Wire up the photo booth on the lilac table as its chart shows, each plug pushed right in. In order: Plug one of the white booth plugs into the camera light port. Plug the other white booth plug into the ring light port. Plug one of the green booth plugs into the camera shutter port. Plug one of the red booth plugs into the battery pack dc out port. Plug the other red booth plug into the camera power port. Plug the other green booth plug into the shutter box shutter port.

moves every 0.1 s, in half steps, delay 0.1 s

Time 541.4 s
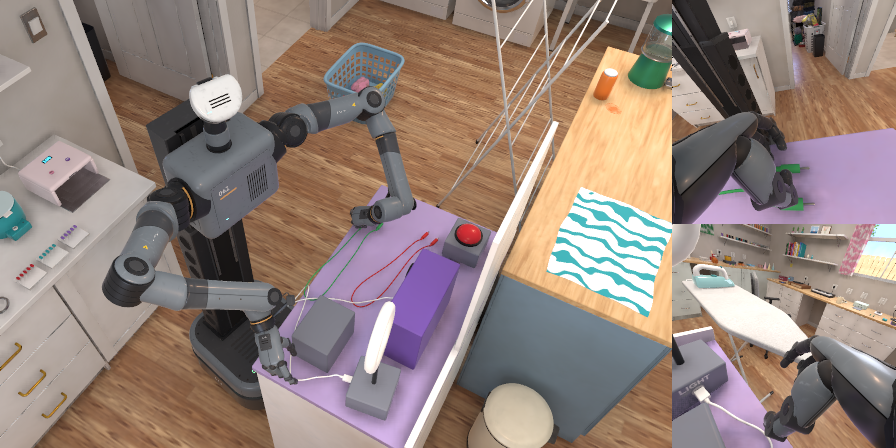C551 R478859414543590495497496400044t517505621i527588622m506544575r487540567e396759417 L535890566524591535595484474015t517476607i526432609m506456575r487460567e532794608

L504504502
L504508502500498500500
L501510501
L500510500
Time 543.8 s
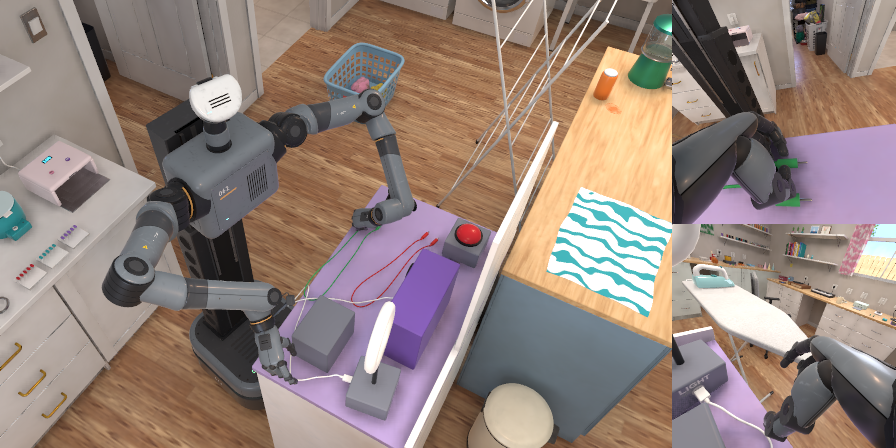C551 R478859414543590495497496400044t517505621i527588622m506544575r487540567e396759417 L535893567524591535596484476004t517470607i525442609m506456575r487460567e532796607

Lt500496500i500505500
Lt500501500i500501500
Lt501490496i499509494m500500498r500500499
Lt503480490i499517487m500500497r500500497
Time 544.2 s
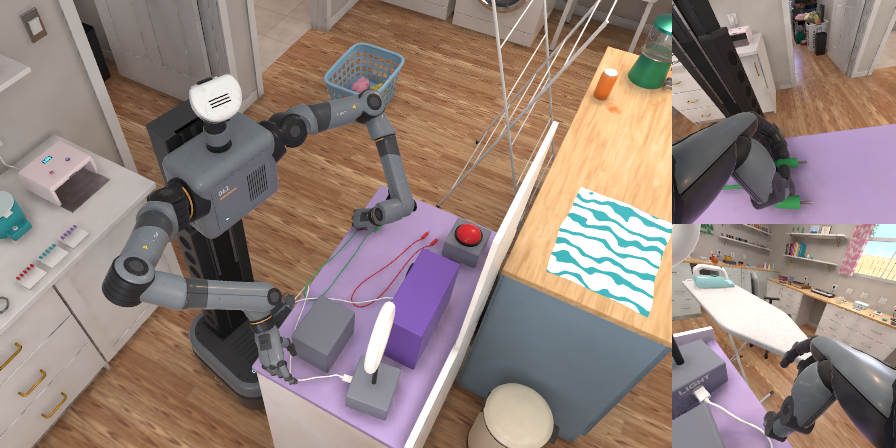C551 R478859414543590495497496400044t517505621i527588622m506544575r487540567e396759417 L535893567524591535596484476001t517469608i525446609m506456575r487460567e532796607

Lt504477488i499519485
Lt504478488i499520485m500500497r500500497
L500502500t504477487m500500497r500500497
Lm500500497r500500497
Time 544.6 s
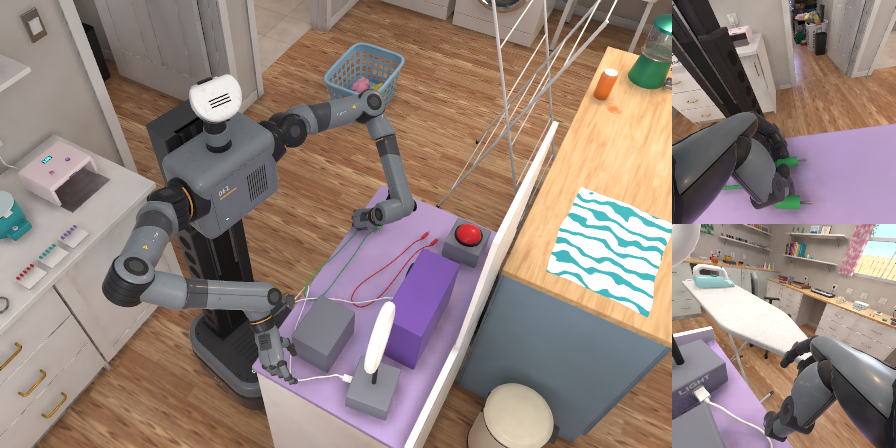C551 R478859414543590495497496400044t517505621i527588622m506544575r487540567e396759417 L535893567524591535596484476000t517468608i525446609m506456571r487460563e532796607

Li498521484m500500497r500500497
Lt505475485i498522482m500500497r500500497
Li498523482m500500497
Lm500500497r500499497
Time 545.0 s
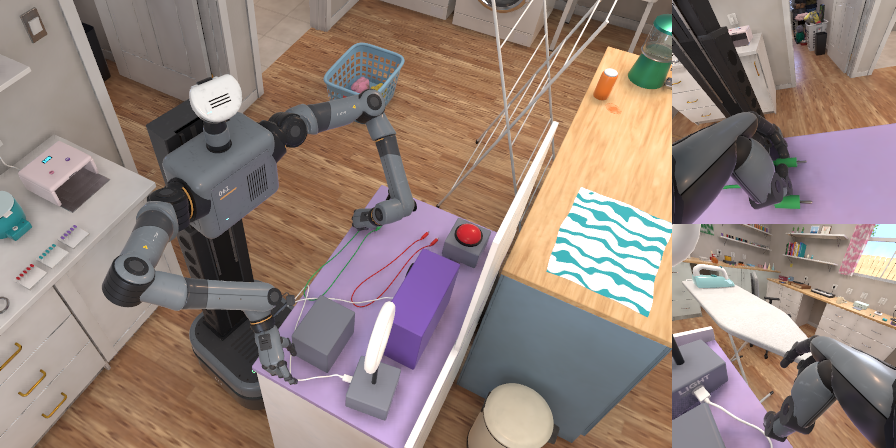C551 R478859414543590495497496400044t517505621i527588622m506544575r487540567e396759417 L535893567524591535596484476000t514466607i524447609m506456568r487460560e532796607

Lm500500497
hold
Lt510477487m500499498r500499499
hold
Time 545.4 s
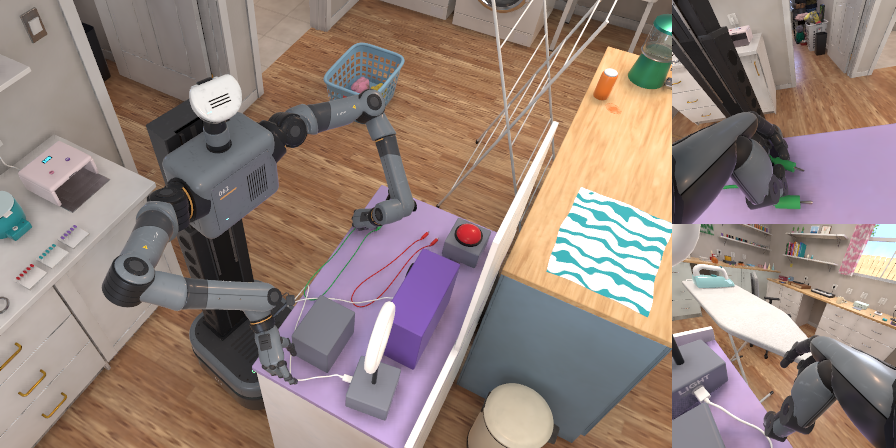C551 R478859414543590495497496400044t517505621i527588622m506544575r487540567e396759417 L535893566524591535596484476000t511465606i524449609m506456565r487459557e532796607

hold
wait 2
Lt512478487r500499500
Lt517478488
hold
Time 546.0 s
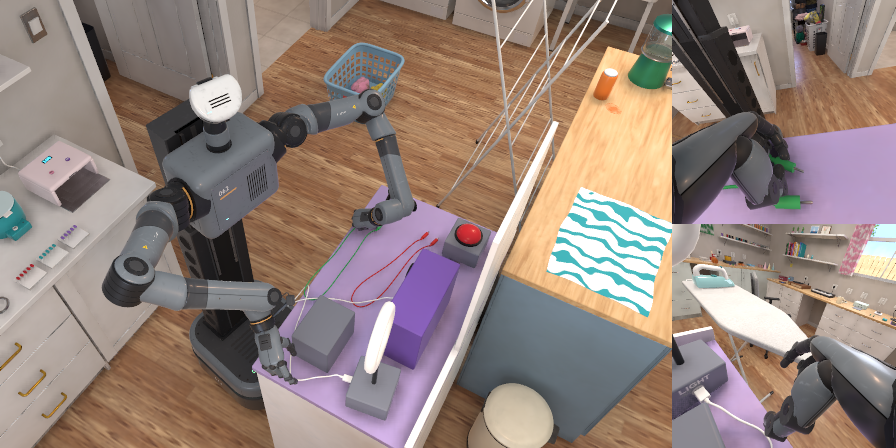C551 R478859414543590495497496400044t517505621i527588622m506544575r487540567e396759417 L535893566524591535596484476000t510465606i524449609m506455563r486457557e532796607

hold
Lt515477486
Lt514476485
Lt513476485
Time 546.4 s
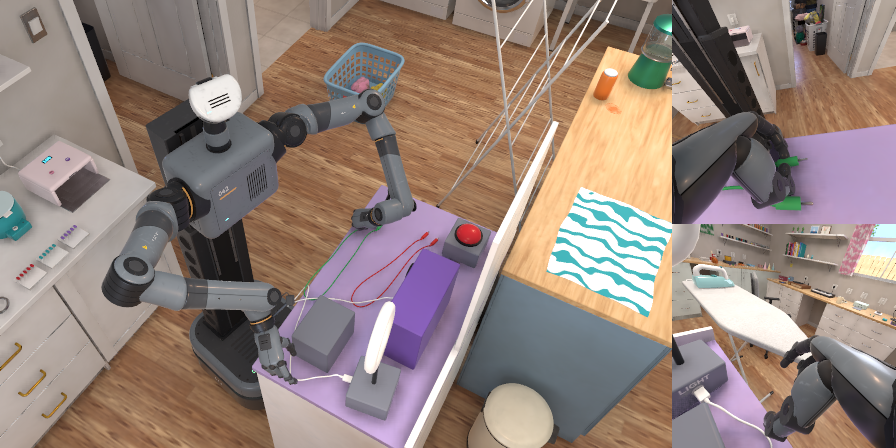C551 R478859414543590495497496400044t517505621i527588622m506544575r487540567e396759417 L535893566524591535596484476000t518467608i524448610m506455563r486457557e532796607

hold
hold
hold
hold
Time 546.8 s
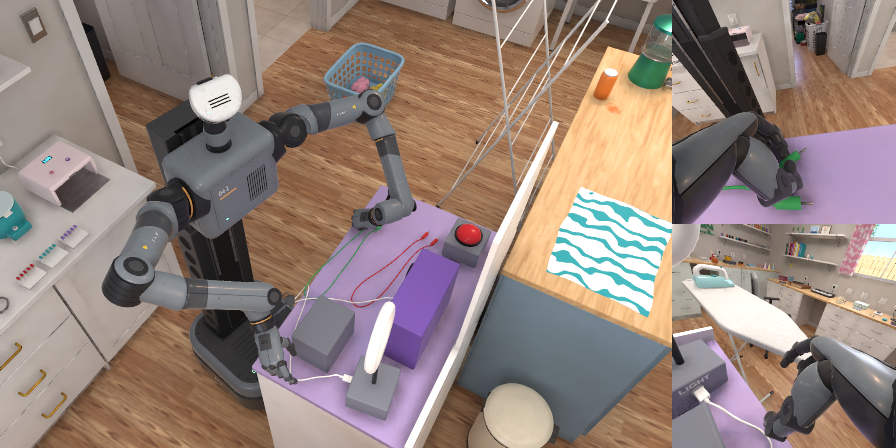C551 R478859414543590495497496400044t517505621i527588622m506544575r487540567e396759417 L535893566524591535596484476000t528468608i524447611m506455563r486457557e532796607

hold
hold
hold
hold
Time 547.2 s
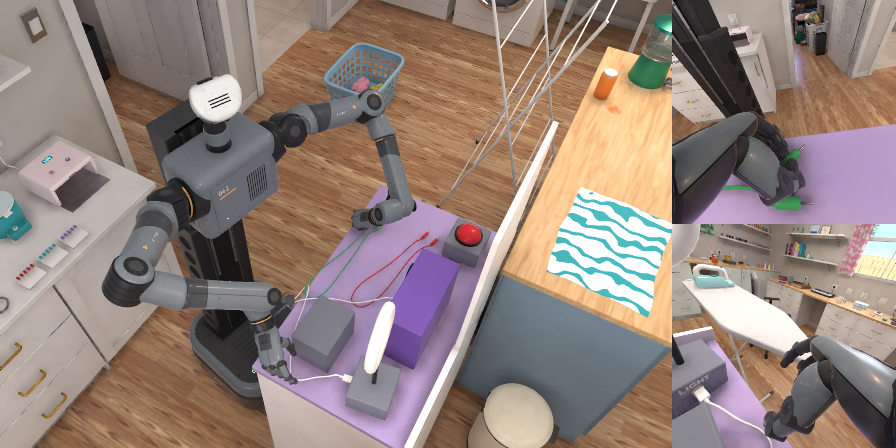C551 R478859414543590495497496400044t517505621i527588622m506544575r487540567e396759417 L535893567524591535596484476000t530468608i524447611m506455563r486457557e532796607

hold
hold
R517500492508496503500t500502497i500497496 L501490501
R536502485517490506500t500508489i500492489 L501480501
R549502479522484506500t500511487i499489487 L501472501
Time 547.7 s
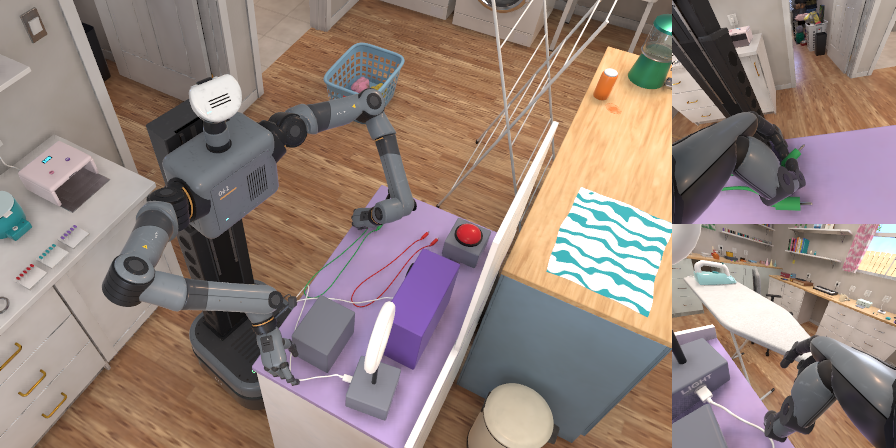C551 R480859413542591500499500400042t517506619i527585620m506544575r487540567e397759417 L535892567524591535596484476000t530468608i524447611m506455563r486457557e532796607

R554502476525480504500t500511490i499490491 L500466500
R556502475524478499500t500510495i499490496 L500462494497502500500
R553504475521478494500t500504499i500496499 L502462487494506500500
R549508479519476488500t500510498i499490497m500500498r500501498 L501468480493512498500
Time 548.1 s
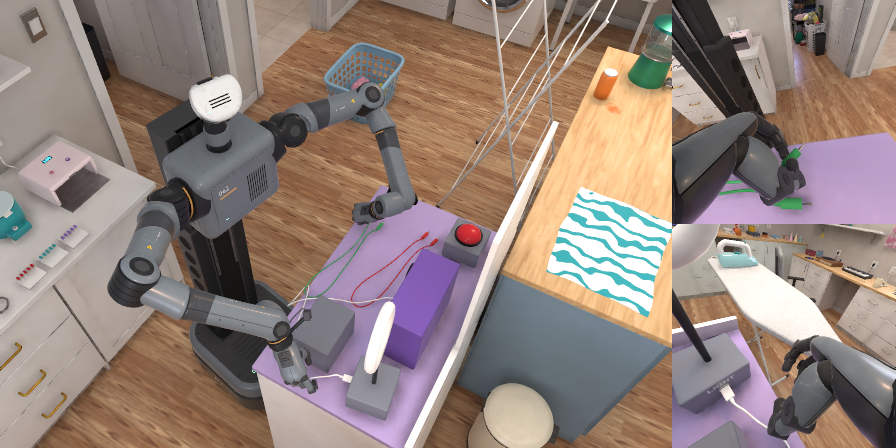C551 R492860408539590522514518403022t517520608i526572609m506544575r487540567e399759417 L535884566525591533595483475000t531468608i524447611m506455563r486457557e531791609

R544510480517476484500t500502500i500497500m500500501r500501500 L501476475490518498500
R542512483512478481500m500500501r500500501 L502480470489518497500
R537514484506478478500t500500501 L502482470489518497500
R533516488501480475500t501505499i500493498m500500499r500500499 L502484470487518498500
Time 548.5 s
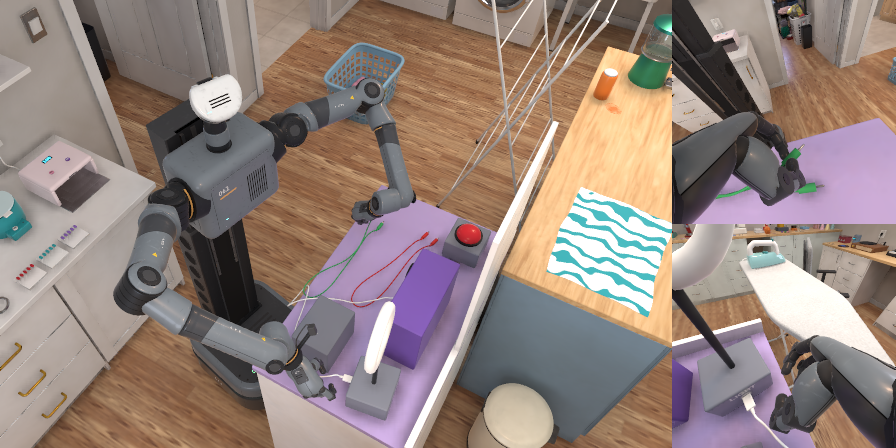C551 R503862405544582538533525409016t517523607i526568609m506544575r487540567e402765415 L536879560530593522591479465000t531468608i524447611m506455563r486457557e531788609

R531514492496482473500t500501500i500501500m500501500r500500499 L502486470486518497500
R528514498494482473500m500501500r500500499 L502488470487518495500
R526512498489482474500m500500501r500500501 L502488470489518497500
R521510499485484478500 L501488469489518497500
